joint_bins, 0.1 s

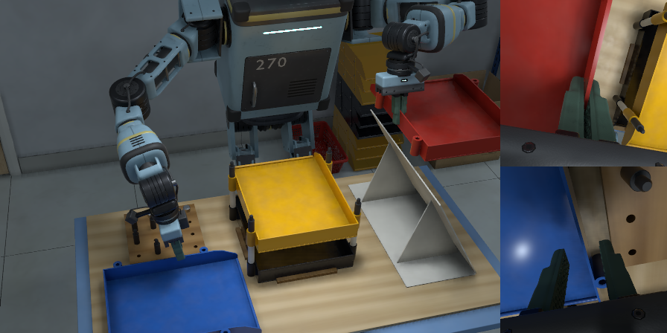R joints 89 48 -83 59 -87 77 -81, 569 -413 79, 0 18 -98, -100 0 0, 32. L joints 127 40 -96 106 94 -86 66, 497 177 337, 26 0 -97, 0 -100 0, 3. Torso joints 479. Base. Camera 1759 -515 1240, -77 19 -60, 23 97 0

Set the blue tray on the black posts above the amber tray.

124 125 128 118 129 125 120 73 128 128 128 128 128 128 128 1 128 128 128 128
